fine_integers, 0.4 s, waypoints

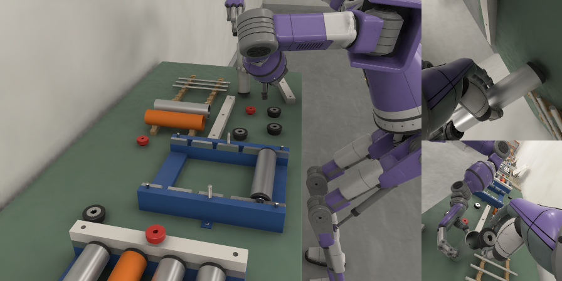R 474 -131 1042, -9 13 -99, 3 99 13, 40, tips 15 19 124, 24 75 125, 6 74 125, -10 43 55. L 439 -107 905, 86 -49 -15, 51 85 10, 42, tips 16 -17 124, 21 -74 126, 4 -74 126, -12 -73 121. Base. Camera 299 1169 1345, 18 -84 -51, -98 -21 1
47409,-13086,104185,-294,-30452,-1996,4020,1455,1940,12399,2357,7475,12501,611,7445,12512,-1005,4282,5544,43920,-10675,90497,5324,16467,-3089,4156,1551,-1704,12437,2085,-7353,12553,385,-7368,12562,-1249,-7342,12140,0,0,0

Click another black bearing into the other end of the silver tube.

47055,-12622,103170,-87,-30450,-2241,2545,1651,3929,11989,2245,6391,12312,591,6550,12288,-1001,4200,5596,43939,-10577,90195,5336,16477,-3087,2666,1547,-4150,11855,2104,-6078,12332,461,-6679,12327,-1227,-6991,12076,-1,20,0
